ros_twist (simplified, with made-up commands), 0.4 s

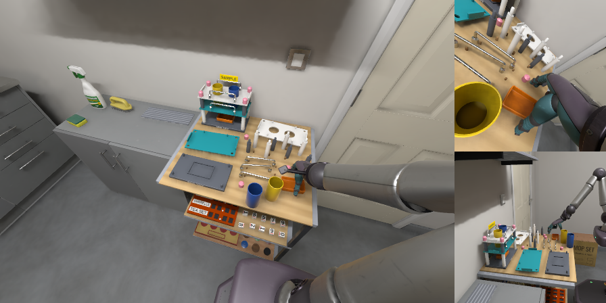R 475 23 895, 1 0 -100, 100 8 1, 96, tips 15 -12 123, 23 106 124, 6 106 125, -10 40 67, -22 39 60. Base. Camera 17 176 1517, 64 19 -75, 28 -96 0

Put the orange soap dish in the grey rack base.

twist: {linear: {x: 0.000, y: 0.000, z: -0.002}, angular: {x: 0.00, y: 0.00, z: 0.00}}
gripper: {position: 0.096}
thumb: {thumb_x: 0.000, thumb_y: 0.000, thumb_z: 0.000}
index: {index_x: 0.000, index_y: 0.000, index_z: 0.000}
middle: {middle_x: 0.000, middle_y: 0.000, middle_z: 0.000}
ring: {ring_x: 0.000, ring_y: 0.000, ring_z: 0.000}
little: {little_x: 0.000, little_y: 0.000, little_z: 0.000}
cmd_vel: {linear: {x: 0.000, y: 0.000}, angular: {z: 0.000}}
